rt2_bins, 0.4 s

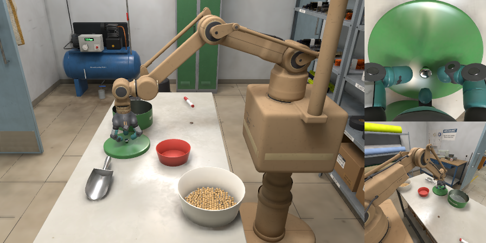R 725 112 49, 0 -1 -100, 96 -27 0, 40, tips 0 -31 109, 26 15 109, -26 15 109. Camera 474 1197 663, 1 -89 -45, -100 -1 0

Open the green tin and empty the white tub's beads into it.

0 102 162 177 121 124 101 160 128 129 128 128 128 128 128 128 128
